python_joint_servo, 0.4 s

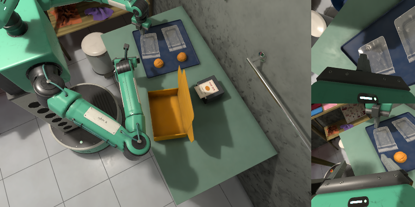R joints 71 57 -89 135 -117 42 11, 434 -76 142, 23 68 -70, 95 -32 0, 110. L joints 58 27 -64 92 61 -100 -86, 606 116 53, 1 0 -100, 61 -79 1, 0. Torso joints 615. Base. Camera 305 -747 1187, 15 33 -93, 91 -41 0
right.servo_j([1.237, 0.993, -1.561, 2.361, -2.039, 0.725, 0.199])
right.gripper.move(0.110)
left.servo_j([1.005, 0.463, -1.112, 1.613, 1.061, -1.741, -1.498])
left.gripper.move(0.000)
torso.move(0.615)
base.move(0.000, 0.000, 0.000)

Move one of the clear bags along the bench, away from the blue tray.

left.servo_j([0.994, 0.475, -1.133, 1.604, 1.057, -1.708, -1.596])
left.gripper.move(0.037)
